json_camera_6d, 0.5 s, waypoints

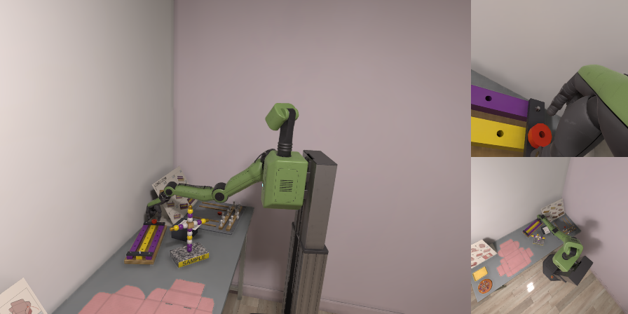R -478 357 1674, -6 96 26, -95 -13 27, 30, tips 15 16 126, 16 80 127, 6 43 82, -10 41 66. Base. Camera 895, 6 -96 -26
{"arm": {"position": [-0.478, 0.357, 1.674], "rotation": [-0.294, 0.233, -0.927, -0.954, -0.132, 0.270], "gripper": 0.030, "thumb": [0.015, 0.016, 0.126], "index": [0.016, 0.080, 0.127], "middle": [0.006, 0.043, 0.082], "ring": [-0.010, 0.041, 0.066]}, "base": [0.000, 0.000, 0.000]}

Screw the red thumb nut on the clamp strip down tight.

{"arm": {"position": [-0.478, 0.357, 1.674], "rotation": [-0.293, 0.232, -0.928, -0.954, -0.131, 0.269], "gripper": 0.096, "thumb": [0.015, -0.012, 0.123], "index": [0.024, 0.105, 0.124], "middle": [0.006, 0.106, 0.125], "ring": [-0.010, 0.041, 0.066]}, "base": [0.000, 0.000, 0.000]}
